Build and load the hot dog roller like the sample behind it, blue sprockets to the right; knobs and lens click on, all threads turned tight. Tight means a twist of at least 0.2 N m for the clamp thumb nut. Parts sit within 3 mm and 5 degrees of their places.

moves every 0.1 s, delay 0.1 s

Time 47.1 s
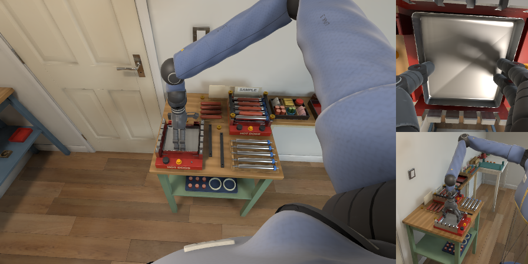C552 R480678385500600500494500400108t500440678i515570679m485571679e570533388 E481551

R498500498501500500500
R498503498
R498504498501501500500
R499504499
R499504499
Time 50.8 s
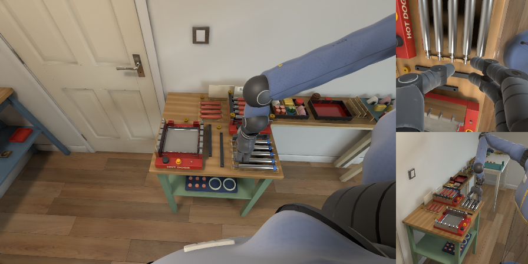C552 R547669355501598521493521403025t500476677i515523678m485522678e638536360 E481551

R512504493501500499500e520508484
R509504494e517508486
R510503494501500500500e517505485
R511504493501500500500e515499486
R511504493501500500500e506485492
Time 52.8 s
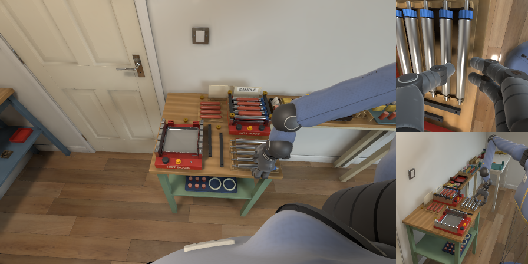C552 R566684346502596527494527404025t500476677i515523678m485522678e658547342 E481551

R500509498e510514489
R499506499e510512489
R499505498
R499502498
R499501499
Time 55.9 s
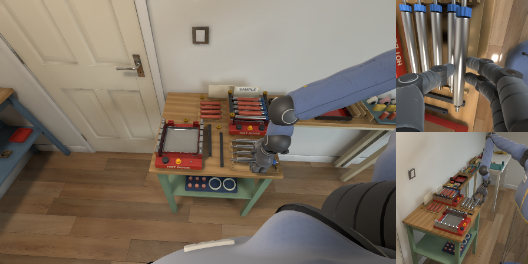C552 R563678349502596527494527404016t500477676i515515678m485515678e654539346 E481551

hold
R498498499
hold
hold
hold
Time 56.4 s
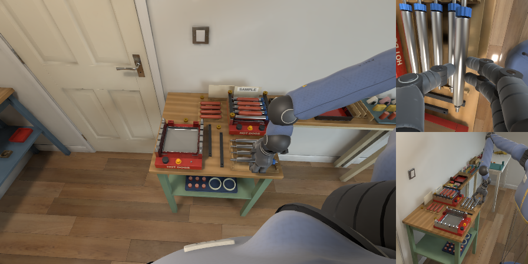C552 R563678349502596526494527404016t500477676i515515678m485515678e653539347 E481551

R499494499e507498493
R499487499e507491493
R499480499e507483493
R499474498e507478493
R499470498e507475492
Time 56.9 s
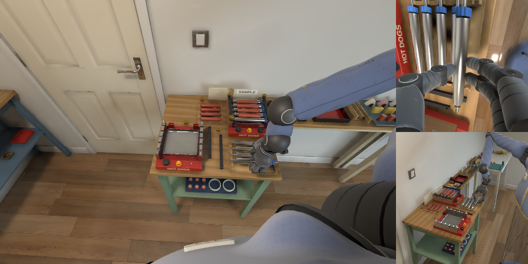C552 R563678349502596527494527404016t500477676i515515678m485515678e653539347 E481551

R499472498e508479492
R499475499e508481492
R499475499e507479493
R499479499e505480495
R499486498e505486495
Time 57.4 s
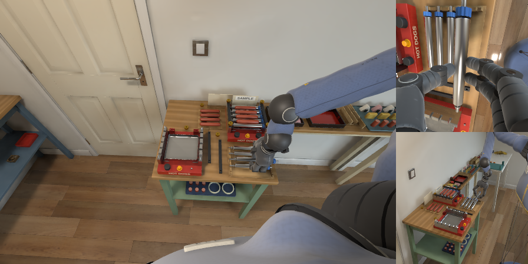C552 R563676349502596527494527404016t500477676i515515678m485515678e654538346 E481551

Re506496494
hold
R499498499
hold
hold
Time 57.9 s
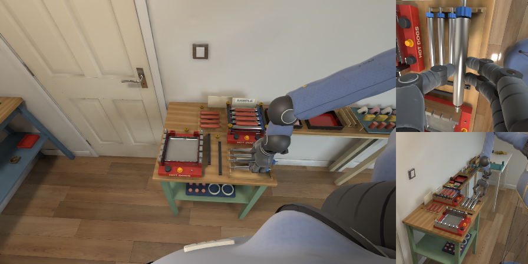C552 R563678349502596526494527404016t500477676i515515678m485515678e653539347 E481551

R491494503e501502499
R483491508e494507507
R474493514e484510517
R467497519501500500500e476514524
R460499523e472520526
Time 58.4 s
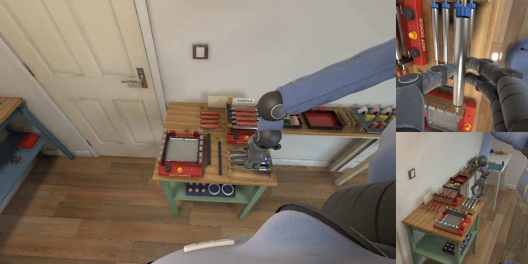C552 R557676352502596526494526404016t500477676i515515678m485515678e647541353 E481551

R457501524e468520528
R456501525
R455502525501500500500
R455503525
R455504525
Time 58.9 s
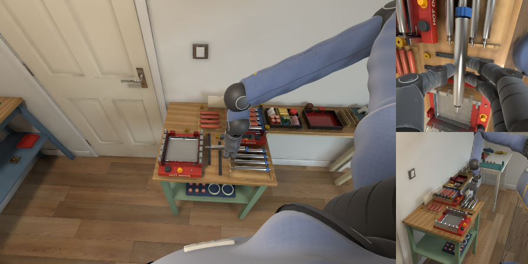C552 R533678367502596527494527404016t500477676i515515678m485515678e625546370 E481551

R456504525501500501500e461501520
R457505524
R457505525502500500500
R456506525
R455506525e461506513
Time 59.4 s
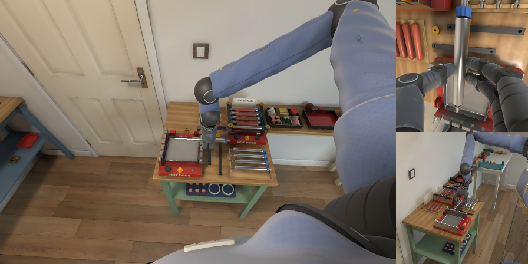C552 R510681382502596528494529404016t500477676i515515678m485515678e601547381 E481551

R456506525e464505509
R458506524e465506510
R459507523
R463504521
R471508515
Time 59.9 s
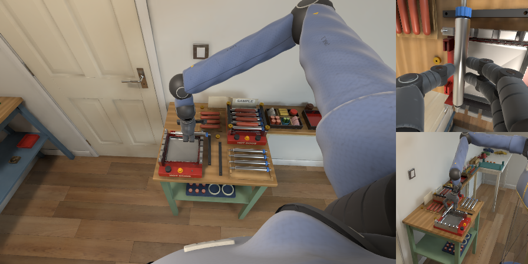C552 R488686396503596529494529404016t500477676i515515678m485515678e580550388 E481551

R479505511502500501500
R487504507
R493501502
hold
hold
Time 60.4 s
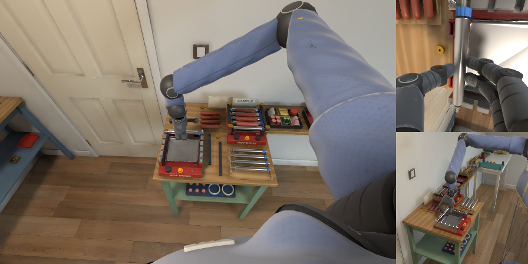C552 R480689401502595530494530405016t500477676i515515678m485515678e571554389 E481551

R500498499
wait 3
R500498499
hold
hold
R500498498
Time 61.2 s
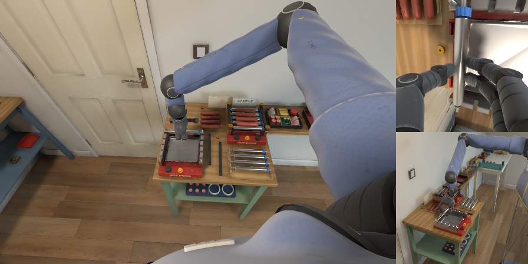C552 R481689401502595530494530405016t500477676i515515678m485515678e571554389 E481551

hold
R499501499499499500500
R499505499497499499500e499503500
R499509498496499499500e500505501
R499511498498500500500e500507500
R500511499e501508500
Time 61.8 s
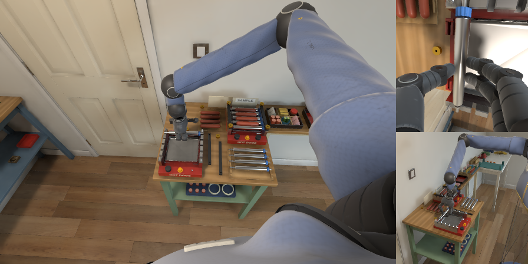C552 R480692401502596526495526404016t500477676i515515678m485515678e571554389 E481551

R500509499e501508500
R500507497
hold
hold
R499499499t500518493i500487495m500487495
Rt500506498i500496499m500496499
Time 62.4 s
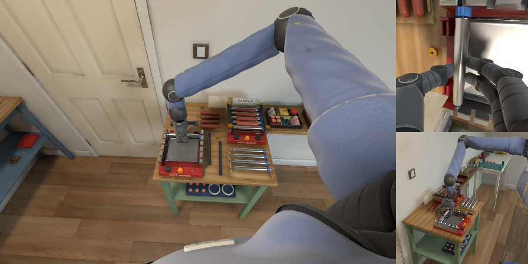C552 R481696401502596526494526404016t500477676i515515678m485515678e570557389 E481551

Rt500499500i500501500m500501500
Rt500498500i500502500m500502500
Rt500498500i500503500m500503500
hold
Rt500499500
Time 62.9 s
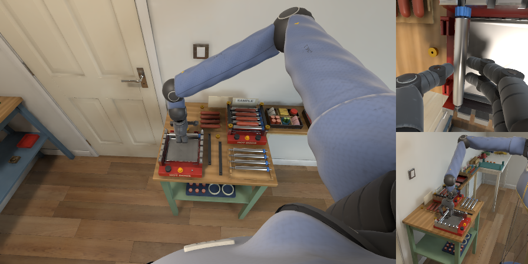C552 R480696401502596526494526404021t500474676i515517678m485517678e570557389 E481551

R500499498
R500497498
R501489498
R504480497i500501500
R516476491t500502500i500504500m500504500
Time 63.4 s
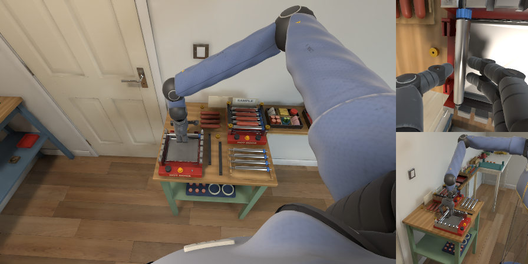C552 R481694400502596527494527404023t500473676i515519678m485519678e571556389 E481551

R529478483t500503500
R540484478
R545490476t500501500m500502500e543492491
R547495475i500501500
R547496475
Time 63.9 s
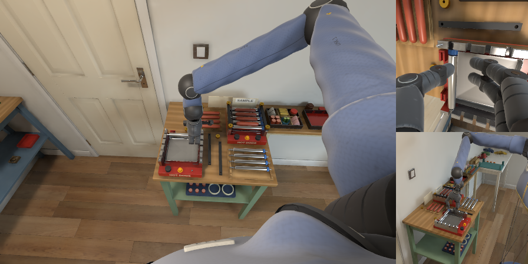C552 R499685391501596527494527404024t500476676i515522678m485523678e588550386 E481551

R547499474
R547501474
R547503474e549503480
R548503475e551503475
R547504475e552505472
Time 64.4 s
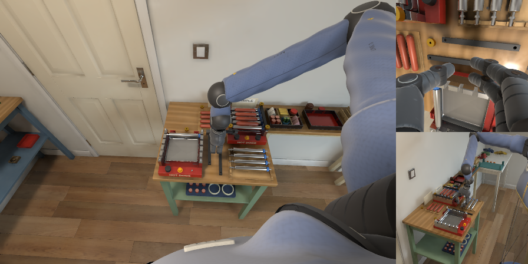C552 R522686379501596527494527404025t500476676i515523678m485523678e613550377 E481551

R547506474e555508469
R546508474e554509465
R547509475e556510459
R547510475e557510454
R545512475
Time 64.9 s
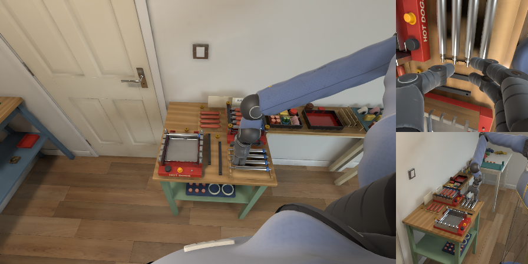C552 R550691365502596527494527404025t500476676i515523678m485523678e639554360 E481551

R538514478e550517450
R530514483e545520452
R520513489e530518463
R510511494
R503506497
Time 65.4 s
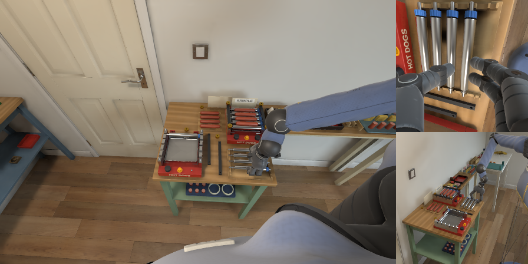C552 R565698357502596526494527404025t500476676i515523678m485523678e660562338 E481551

hold
hold
hold
hold
R500505498
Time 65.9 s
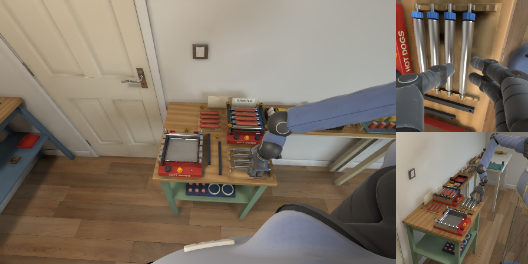C552 R567700356502596526494527404025t500476676i515523678m485523678e662563336 E481551

R500511498
R500513498
R499511499
R500510498
R499509498
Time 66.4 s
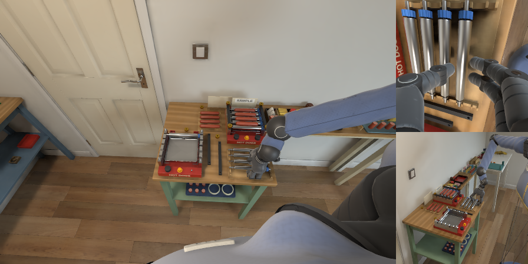C552 R567706356502596526494527404025t500476676i515523678m485523678e661566337 E481551

R499507498
R499506499
R499503499
hold
hold
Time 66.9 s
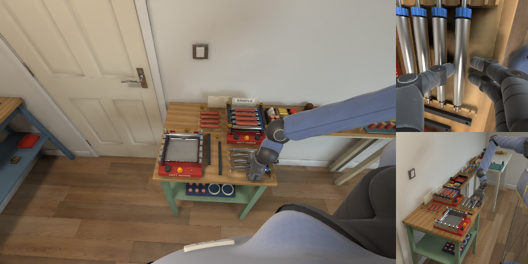C552 R567709356502596527494527404025t500475676i515523678m485522678e660568338 E481551

hold
Rt500499500i500495500m500496500
hold
Rm500496500
Ri500495500m500495500
Ri500495500
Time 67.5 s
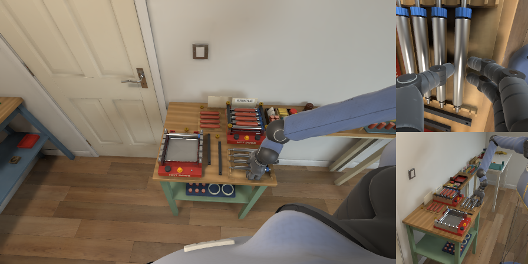C552 R567709356502596527494527404021t500475676i515518678m485519678e660568338 E481551

Ri500495500m500496500
Ri500499500m500499500
Rt500508498i500494498m500494498
Rt500517494i500487494m500488495
Rt500524490i500482491m500483492
R499494500i500482492
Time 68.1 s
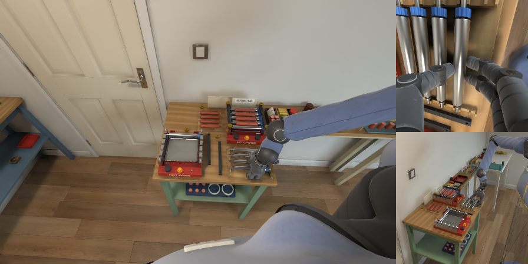C552 R567709356502596527494527404018t500475676i515515678m485515678e660568338 E481551

R499484500m500483493
R493472501
R484463504e495487509
R472463510501500500500e482488523
R462466515e468490535
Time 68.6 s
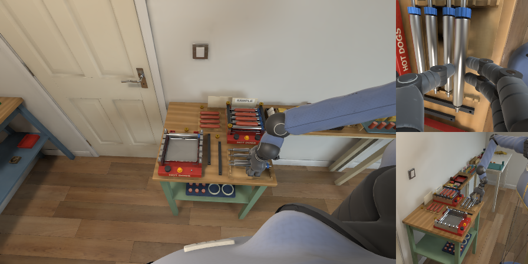C552 R564700357501596527494527404016t500477676i515515678m485515677e660564339 E481551

R455473517e457491544
R451478518e451491546
R449482519e448492544
R449485518501500499500e447494541
R450488518e448495536
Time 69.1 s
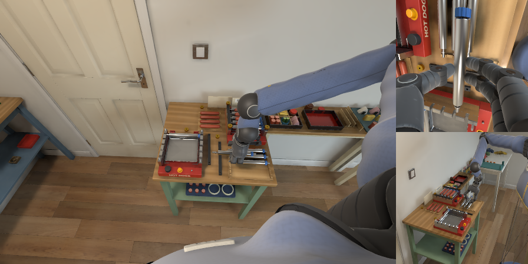C552 R542687366501596527494527404016t500477676i515515678m485515677e637559361 E481551

R448489519501500500500e449495531
R449492519e451496526
R449494518501500500500
R448496519e450498521
R447497519501500500500e445487521
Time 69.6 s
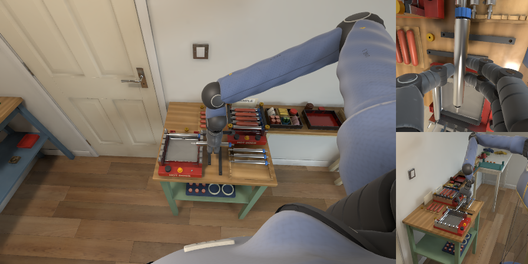C552 R516683377502596528494528404016t500477676i515515678m485515677e608557379 E481551

R448500519e445484519
R449502518501500500500e450495514
R454505517e459505509
R461508514501500501500e468509506
R471509510
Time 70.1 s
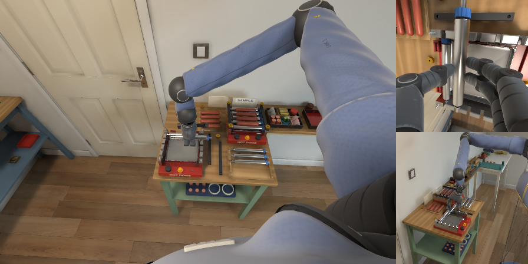C552 R491683387503596529494529404016t500477676i515515678m485515677e579552388 E481551

R483510505
R491506502501500500500
R497503499
hold
hold
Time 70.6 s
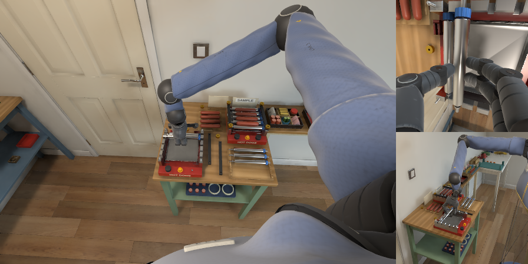C552 R480688391502596529494529405016t500477676i515515678m485515677e570556389 E481551

R499498499
R499501499499500501500
R498505499498500501500
R499508499498500500500
R499510499499500500500
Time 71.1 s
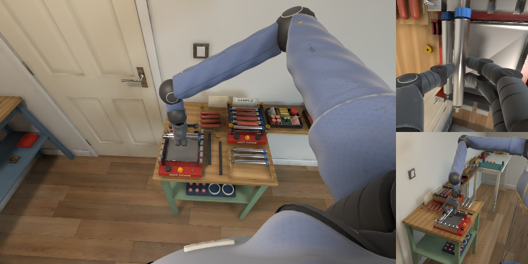C552 R481689391502596529494529404016t500477676i515515678m485515677e572557389 E481551

R499511498
R500510498
R499506498
hold
hold
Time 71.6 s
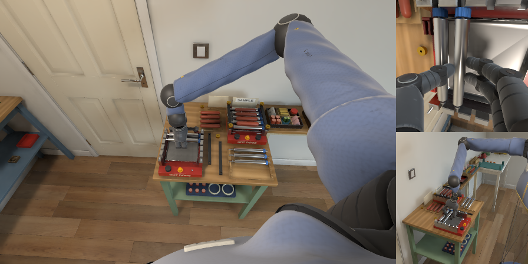C552 R480695391501596527494527404016t500477676i515515678m485515677e571561389 E481551

R500499499
hold
hold
Rt500520492i500484494m500485494
Rt500509497i500493498m500493498
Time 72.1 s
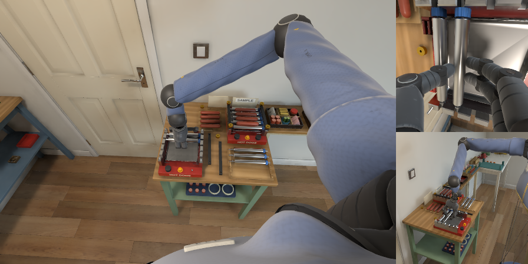C552 R480696391501596527494527404016t500477676i515515678m485515677e571561389 E481551

Rt500499500i500501500m500501500
Rt500498500i500502500m500502500
Rt500498500
hold
hold
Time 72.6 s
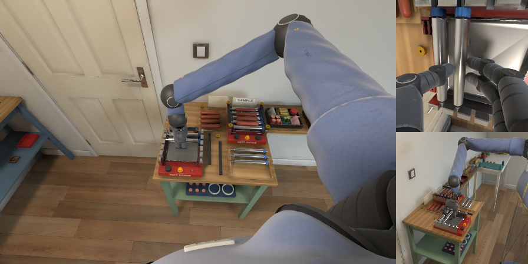C552 R480696391501596527494527404020t500475675i515517678m485517678e571561389 E481551

R500492499
R501483499
R511477496i500501500m500501500
R524477491t500501500i500505500m500505500e526483496
R537482487t500502501
